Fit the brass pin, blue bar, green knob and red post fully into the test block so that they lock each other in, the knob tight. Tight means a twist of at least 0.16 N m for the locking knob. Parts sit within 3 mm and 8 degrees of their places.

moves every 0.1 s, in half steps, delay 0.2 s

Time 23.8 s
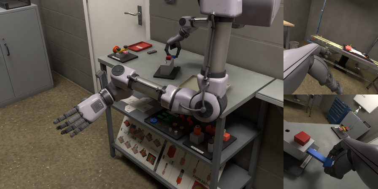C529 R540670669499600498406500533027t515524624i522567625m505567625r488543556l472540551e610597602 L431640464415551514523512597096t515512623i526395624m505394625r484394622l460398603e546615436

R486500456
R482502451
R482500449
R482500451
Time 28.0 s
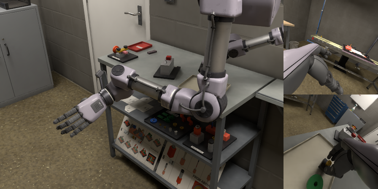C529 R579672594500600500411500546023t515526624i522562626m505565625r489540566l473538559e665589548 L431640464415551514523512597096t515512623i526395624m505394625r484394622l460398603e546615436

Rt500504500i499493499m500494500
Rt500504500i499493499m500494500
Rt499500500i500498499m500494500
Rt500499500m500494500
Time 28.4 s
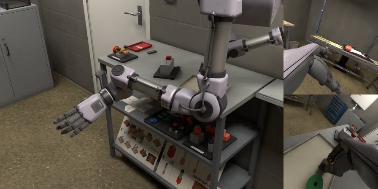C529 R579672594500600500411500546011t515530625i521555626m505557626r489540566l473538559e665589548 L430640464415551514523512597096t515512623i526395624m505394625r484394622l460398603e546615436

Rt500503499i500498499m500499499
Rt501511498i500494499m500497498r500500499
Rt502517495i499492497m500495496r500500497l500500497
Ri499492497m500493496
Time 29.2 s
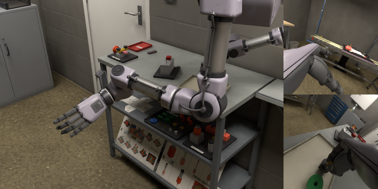C529 R579672594500600500411500546007t515532624i521553626m505556625r489540561l473538555e665589548 L431640464415551514523512597096t515512623i526395624m505394625r484394622l460398603e546615436

R500494500t501516495i499491496m500491496l500501498
R500488500t502517495r500501497l500501498
R501476502l500501498
R501468502r500501498l500501498
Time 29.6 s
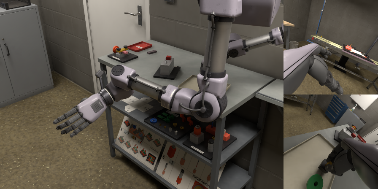C529 R579671594500600500411500546007t514532624i521553625m505556625r488541558l473538553e665588549 L431640464415551514523512597096t515512623i526395624m505394625r484394622l460398603e546615436

R495466504503498501500t502518494i499491496r500501498
R484468510508498504500m500490495r500501499l500501499
R458472530521496511500r500501499
R431476550533494520500t503519493i499490496
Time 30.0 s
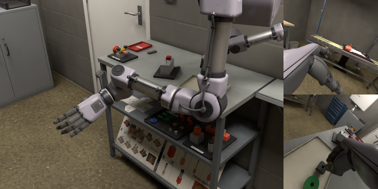C529 R578664595499600502411498546007t514532624i521552625m505556625r488542556l472540551e668585551 L431641464415551514523512597096t515512623i526395624m505394625r484394622l460398603e546615436

R414478563532494523500t503520493
R409478567526494518500m500489495
R412478568517492511500i499489496
R410478569509492507500
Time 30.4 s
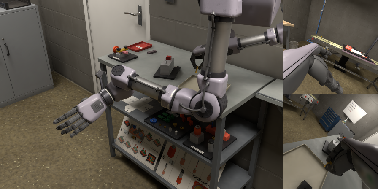C529 R559659610484596523411476538007t515533624i521553625m505556626r488543556l472540551e659594553 L431640464415551514523512597096t515512623i526395624m505394625r484394622l460398603e546615436

R407476572500494500500
R410478573488494491500
R408478574476494481500
R410480573467492474500
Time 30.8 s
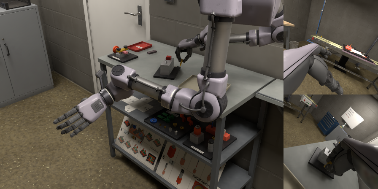C529 R543655623484596521409477535007t515532624i521552626m505556626r488543555l472540551e643603566 L431640464415551514523512597096t515512623i526395624m505394625r484394622l460398603e546615436

R430490553468494476500
R458504530479496482500
R483510512490498491500
hold
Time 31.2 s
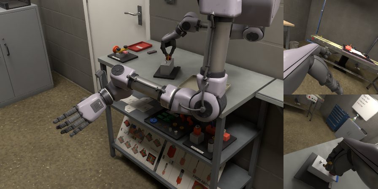C529 R528654634500600500406500533007t515532624i521552626m505556626r488543555l472540551e621607583 L431640464415551514523512597096t515512623i526395624m505394625r484394622l460398603e546615436

hold
hold
hold
R499502496503500501500
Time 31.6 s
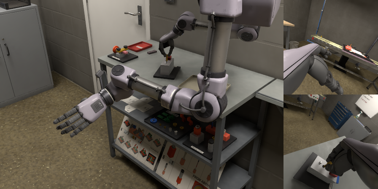C529 R528654634500600500406500533007t515532624i521552626m505556626r488543555l472540551e619607583 L431640464415551514523512597096t515512623i526395624m505394625r484394622l460398603e546615436

R498504494507500502500
R500508494
R499510498
R501512502
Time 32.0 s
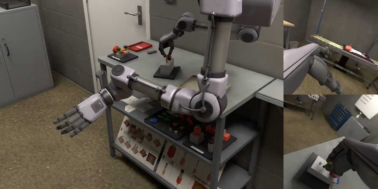C529 R528655633499600502406499533007t515532624i521552626m505556626r488543555l472540551e619608581 L431640464415551514523512597096t515512623i526395624m505394625r484394622l460398603e546615436

R501512502
R500512500
R500512500
R500512500
